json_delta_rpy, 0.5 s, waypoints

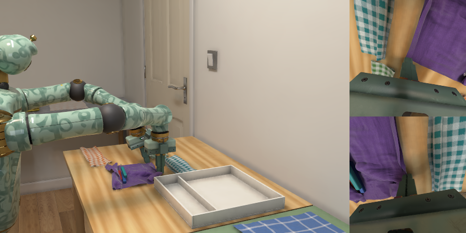R 663 -59 23, -1 0 -100, 100 0 -1, 2. L 664 100 15, 25 0 -97, -97 0 -25, 0. Base. Camera 189 -1307 521, 39 90 -21, 92 -40 -1

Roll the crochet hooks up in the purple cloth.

{"right": {"position": {"x": 0.0, "y": 0.0, "z": -6.0}, "rotation": {"roll": 0.5, "pitch": 0.7, "yaw": -0.1}, "grip": 0.03}, "left": {"position": {"x": 0.0, "y": 0.0, "z": -2.0}, "grip": 0.01}}
